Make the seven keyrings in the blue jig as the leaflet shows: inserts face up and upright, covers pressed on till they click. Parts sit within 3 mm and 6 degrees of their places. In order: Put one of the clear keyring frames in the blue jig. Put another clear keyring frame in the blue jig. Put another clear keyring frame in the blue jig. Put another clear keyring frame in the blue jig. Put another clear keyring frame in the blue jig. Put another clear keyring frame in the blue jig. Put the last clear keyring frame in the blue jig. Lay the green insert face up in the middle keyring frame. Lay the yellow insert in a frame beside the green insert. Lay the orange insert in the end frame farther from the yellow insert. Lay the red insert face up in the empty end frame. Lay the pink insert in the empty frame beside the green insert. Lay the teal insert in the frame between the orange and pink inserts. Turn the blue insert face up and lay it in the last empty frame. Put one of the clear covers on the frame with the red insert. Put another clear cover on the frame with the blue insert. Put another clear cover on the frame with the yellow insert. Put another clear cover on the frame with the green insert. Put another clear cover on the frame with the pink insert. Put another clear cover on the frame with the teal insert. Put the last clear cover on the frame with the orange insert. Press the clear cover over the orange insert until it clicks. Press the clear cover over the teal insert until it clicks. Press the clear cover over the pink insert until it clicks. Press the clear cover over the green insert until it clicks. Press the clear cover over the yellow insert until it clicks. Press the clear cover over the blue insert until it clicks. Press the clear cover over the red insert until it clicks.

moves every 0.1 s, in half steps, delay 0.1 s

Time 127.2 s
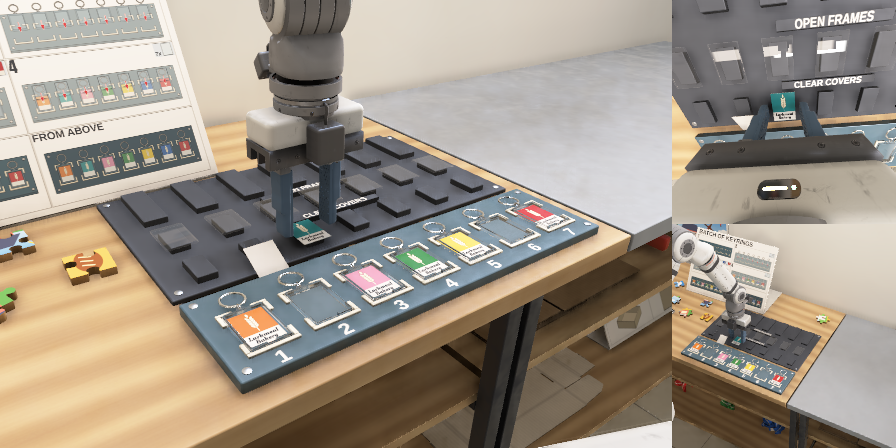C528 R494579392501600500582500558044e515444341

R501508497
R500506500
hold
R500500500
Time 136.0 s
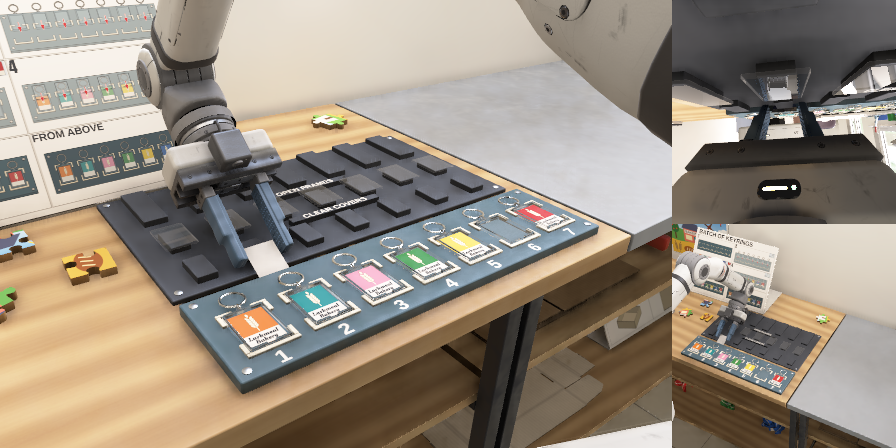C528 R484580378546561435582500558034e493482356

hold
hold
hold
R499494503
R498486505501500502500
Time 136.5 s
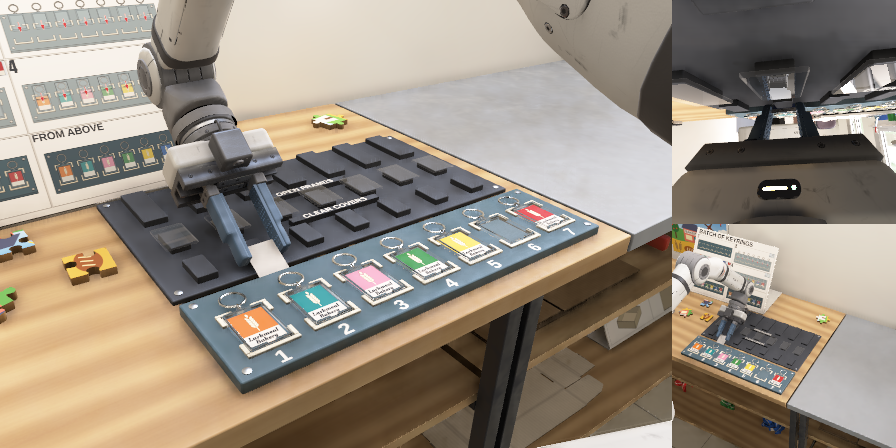C528 R484580378546561436582500558034e493482356

R495478508503500503500
R493470511507500506500
R498462518512498510500
R510460526518498515500
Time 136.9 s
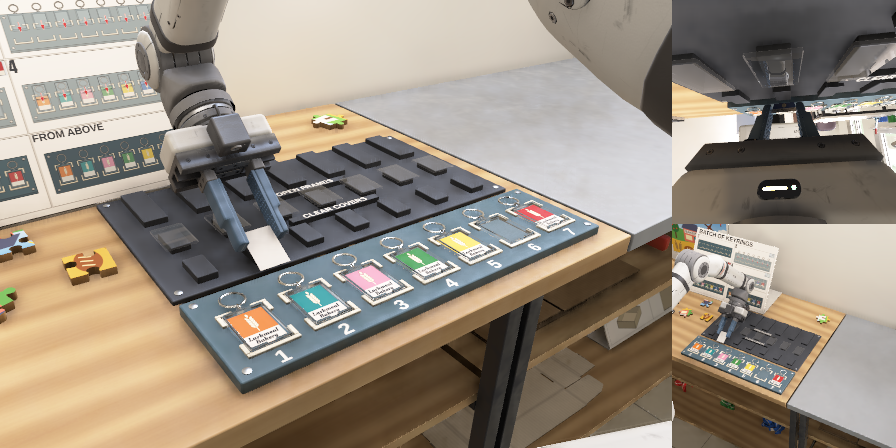C528 R483575380544564437582500558034e494479355

R528468535525500521500
R542476540530500523500
R554482542530498523500
R558488543530498523500
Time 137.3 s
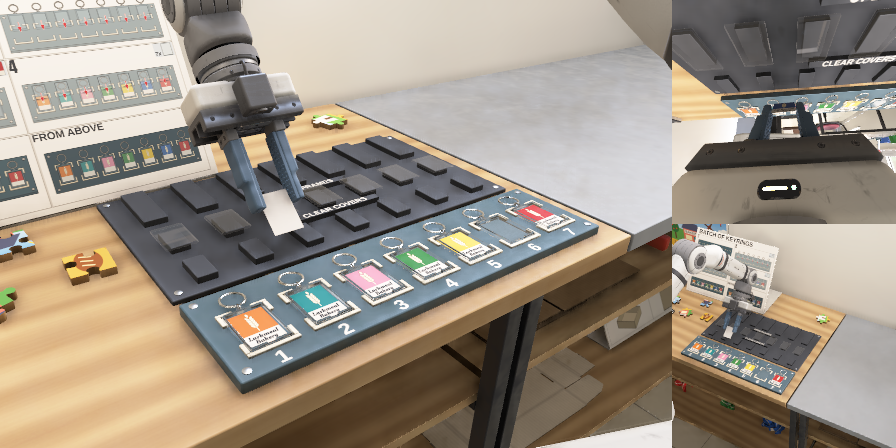C528 R488569387535579450581501558034e502464352

R561492544530498523500
R561490544530498523500
R560490542530498523500
R560490542530500523500
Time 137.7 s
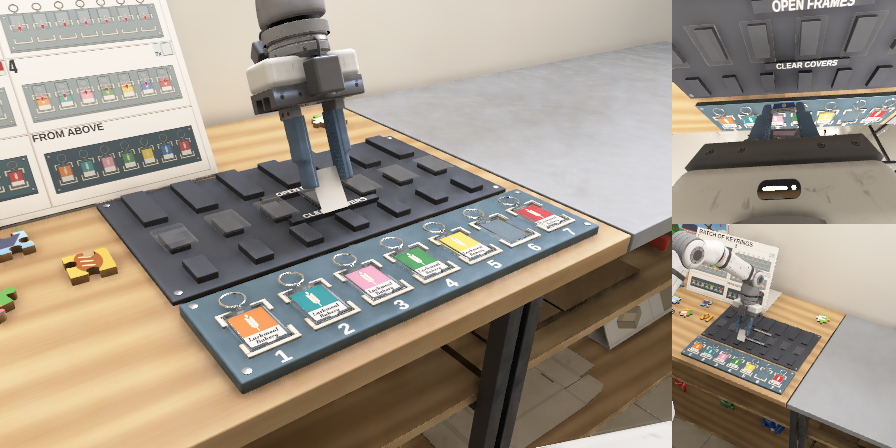C528 R501567396521593469580502560034e514452348

R560492542530500523500
R558492541530498523500
R552492536530498523500
R548492533530498523500
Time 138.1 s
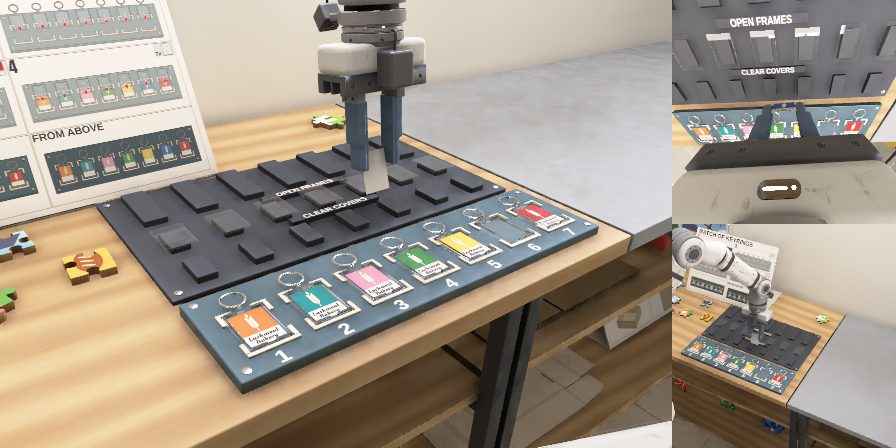C528 R514565405505599490579502561034e527443343

R543494529530498525500
R537494527530498525500
R532496524530500523500
R528500519528500524500
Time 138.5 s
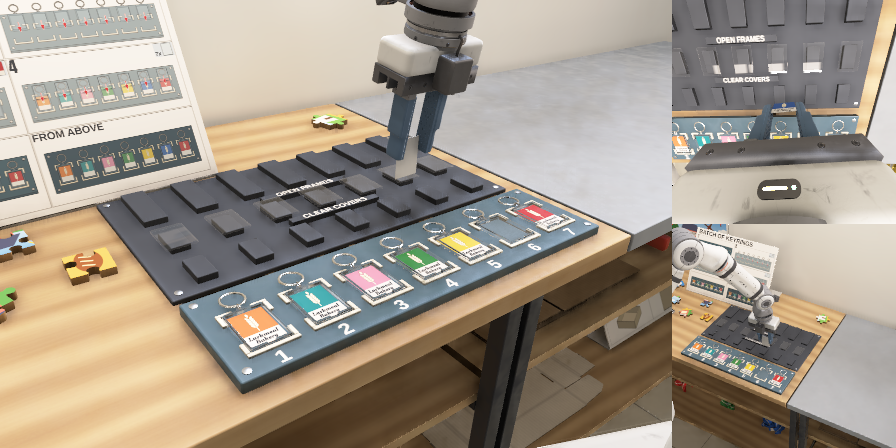C528 R523564411487598513578502562034e537438340

R525504516527498522500
R522508513526498518500
R517510511524498519500
R512512510525500521500
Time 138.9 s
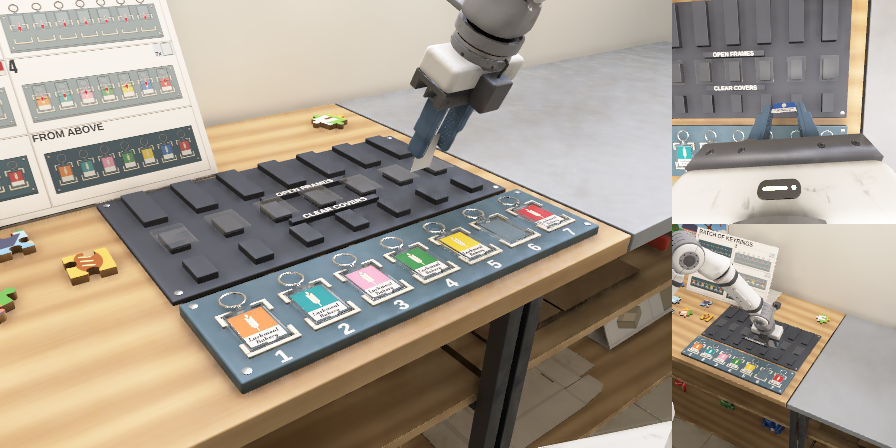C528 R529564415472591532577502563034e544437339

R512514510525500521500
R509516507524498519500
R507514506524498519500
R507514506524500519500
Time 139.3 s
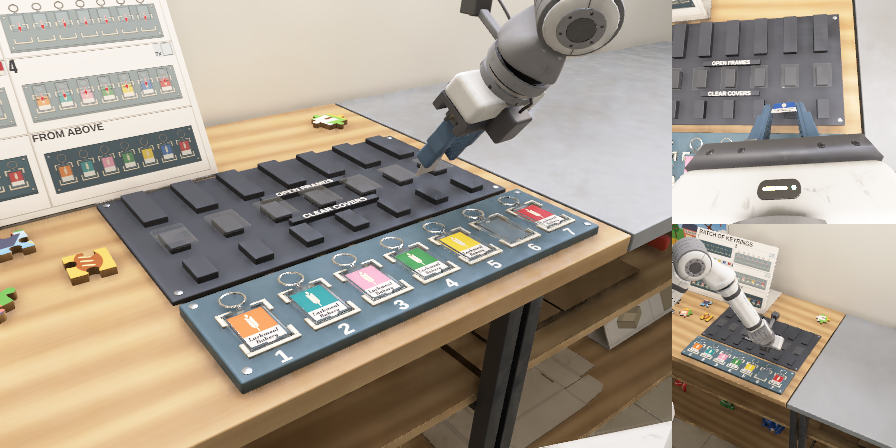C528 R532568416460579546577502564034e550440342

R504514505523500515500
R503514503519500512500
R501510502514498510500
R503508501507500508500
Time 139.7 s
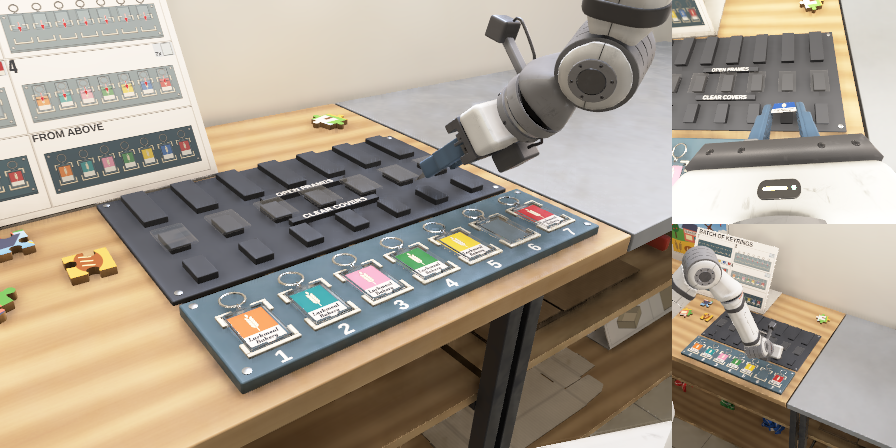C528 R533571417452566558577500564034e555446348

R501506502503500503500
R500504500
R500502500
hold
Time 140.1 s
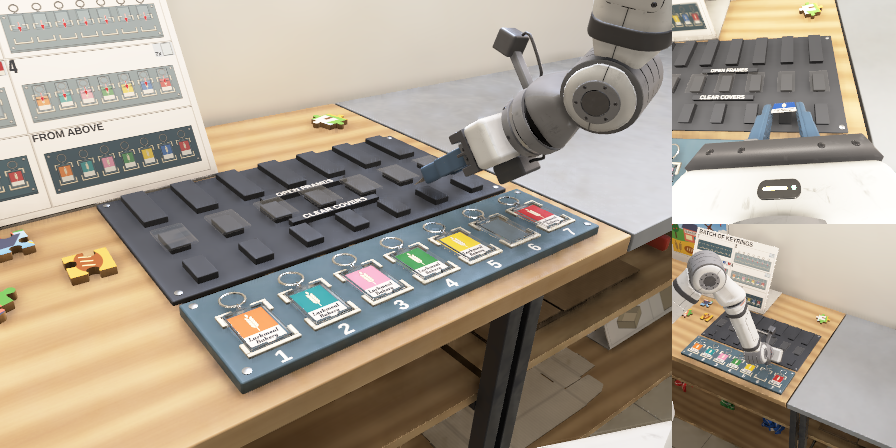C528 R533572418449562560576500565034e556448350

hold
hold
R500504500
R500508500
R500510500
